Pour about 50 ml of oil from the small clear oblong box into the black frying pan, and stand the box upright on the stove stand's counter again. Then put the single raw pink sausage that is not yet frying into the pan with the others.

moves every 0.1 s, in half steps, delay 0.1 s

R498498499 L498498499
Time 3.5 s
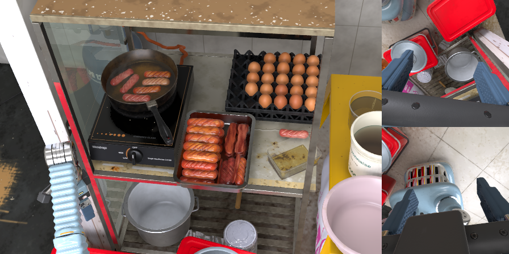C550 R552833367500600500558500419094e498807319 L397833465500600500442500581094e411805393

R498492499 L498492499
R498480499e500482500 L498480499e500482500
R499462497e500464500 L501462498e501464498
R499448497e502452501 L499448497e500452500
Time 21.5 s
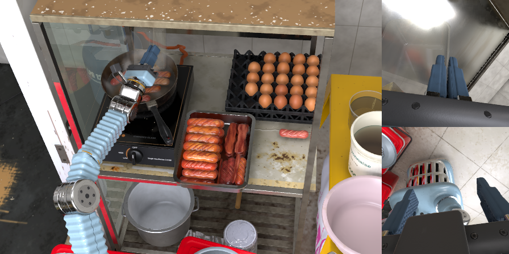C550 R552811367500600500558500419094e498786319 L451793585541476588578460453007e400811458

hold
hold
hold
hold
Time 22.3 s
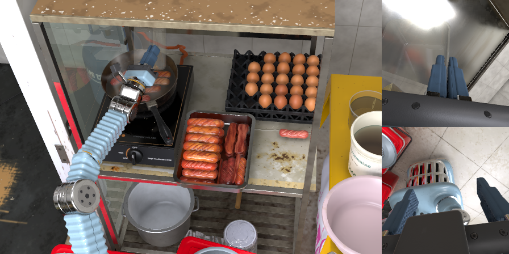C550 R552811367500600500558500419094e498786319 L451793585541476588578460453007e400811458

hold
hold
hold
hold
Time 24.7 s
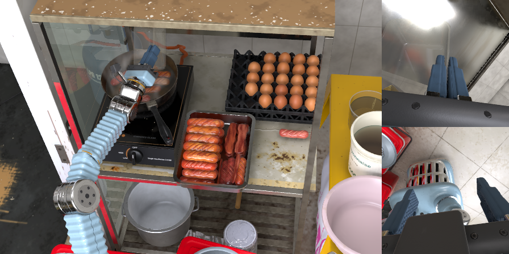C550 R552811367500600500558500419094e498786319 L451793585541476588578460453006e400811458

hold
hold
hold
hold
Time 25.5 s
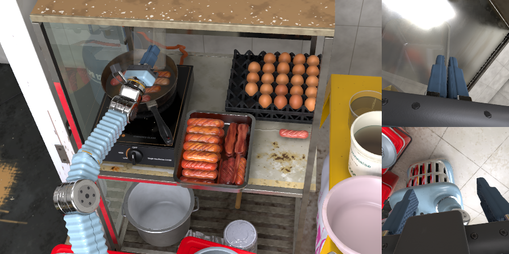C550 R552811367500600500558500419094e498786319 L451793585541476588578460453006e400811458

hold
hold
hold
hold
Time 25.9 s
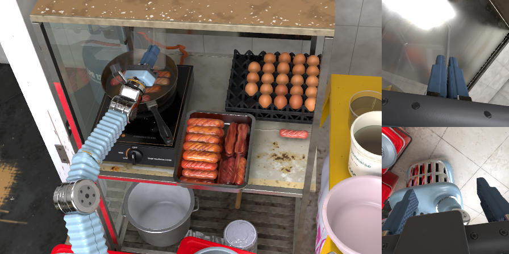C550 R552811367500600500558500419094e498786319 L451793585541476588578460453006e400811458

hold
hold
hold
hold
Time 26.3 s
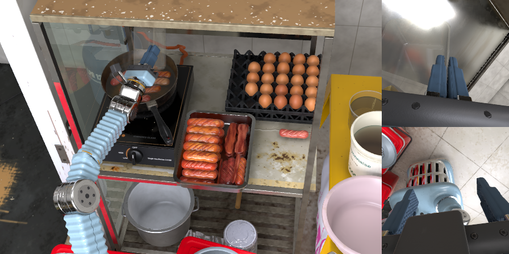C550 R552811367500600500558500419094e498786319 L451793585541476588578460452006e400811458

hold
hold
hold
hold
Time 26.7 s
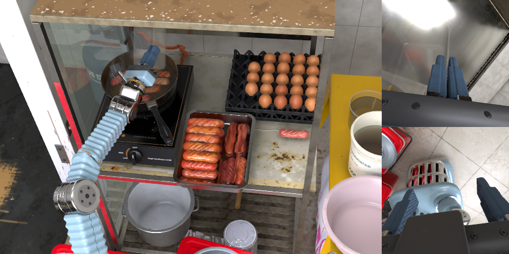C550 R552811367500600500558500419094e498786319 L451793585541476588578460452006e400811458

hold
hold
hold
hold
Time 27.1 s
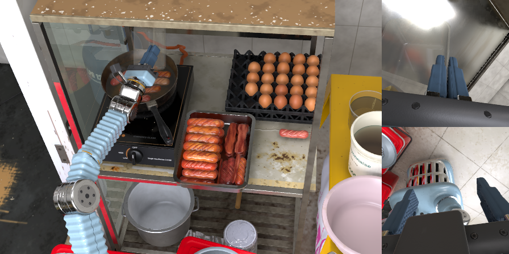C550 R552811367500600500558500419094e498786319 L451793585541476588578460452006e400811458

hold
hold
hold
hold
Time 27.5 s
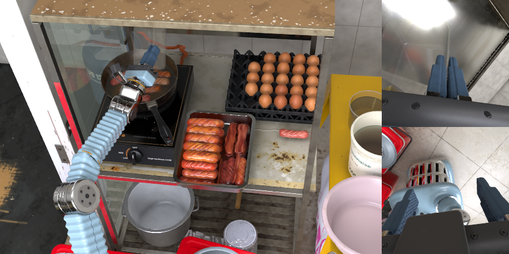C550 R552811367500600500558500419094e498786319 L451793585541476588578460453006e400811458

hold
hold
hold
hold
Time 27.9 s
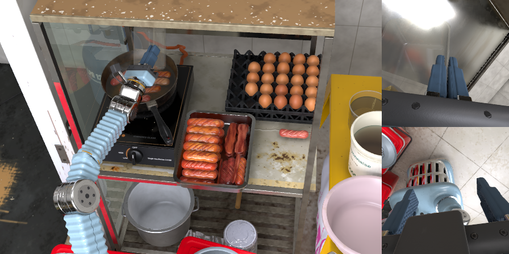C550 R552811367500600500558500419094e498786319 L451793585541476588578460452006e400811458

hold
hold
hold
hold
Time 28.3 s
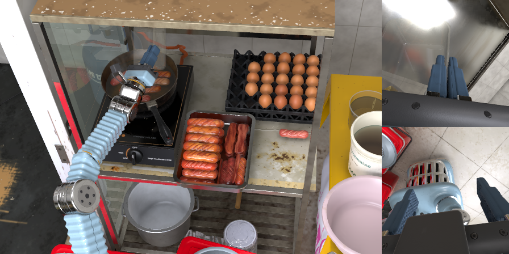C550 R552811367500600500558500419094e498786319 L451793585541476588578460453006e400811458

hold
hold
hold
hold
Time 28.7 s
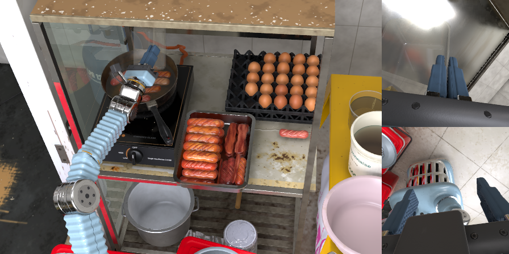C550 R552811367500600500558500419094e498786319 L451793585541476588578460453006e400811458

hold
hold
hold
hold
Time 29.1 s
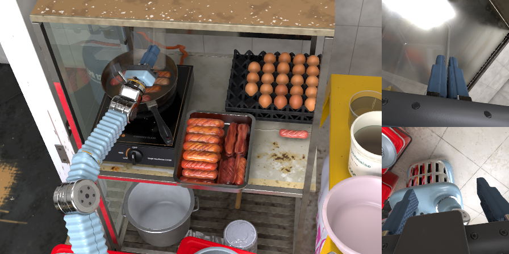C550 R552811367500600500558500419094e498786319 L451793585541476588578460452006e400811458

hold
hold
hold
hold
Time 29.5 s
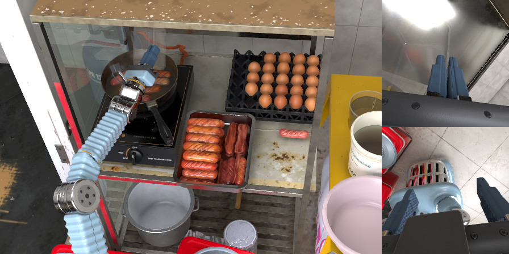C550 R552811367500600500558500419094e498786319 L451793585541476588578460453006e400811458

hold
hold
hold
hold
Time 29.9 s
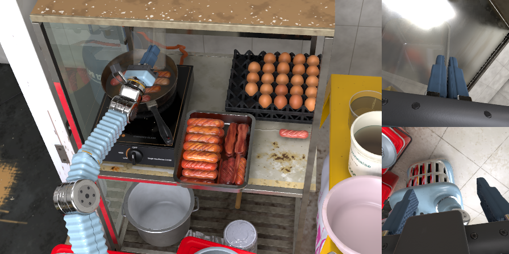C550 R552811367500600500558500419094e498786319 L451793585541476588578460452006e400811458

hold
hold
hold
hold
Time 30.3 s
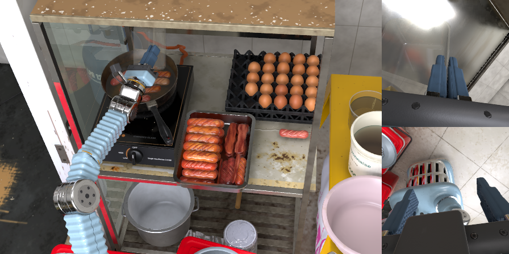C550 R552811367500600500558500419094e498786319 L451793585541476588578460452006e400811458

hold
hold
hold
hold
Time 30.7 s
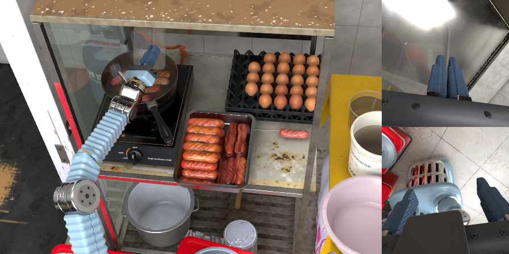C550 R552811367500600500558500419094e498786319 L451793585541476588578460452006e400811458

hold
hold
hold
hold
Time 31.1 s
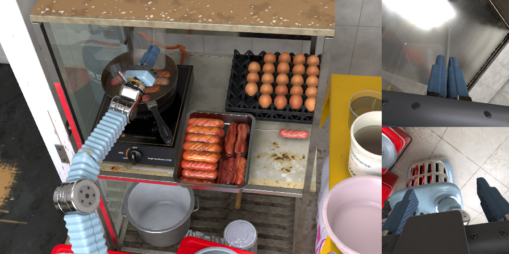C550 R552811367500600500558500419094e498786319 L451793585541476588578460452006e400811458

hold
hold
hold
hold
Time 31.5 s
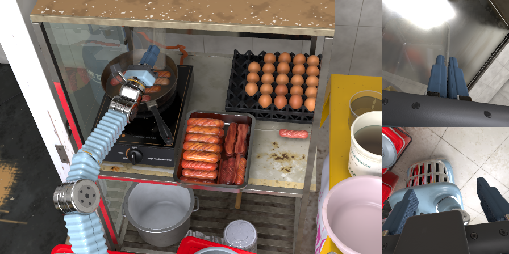C550 R552811367500600500558500419094e498786319 L451793585541476588578460453006e400811458

hold
L504498500498500506500
L509504501495500511500
L512510503489500517500
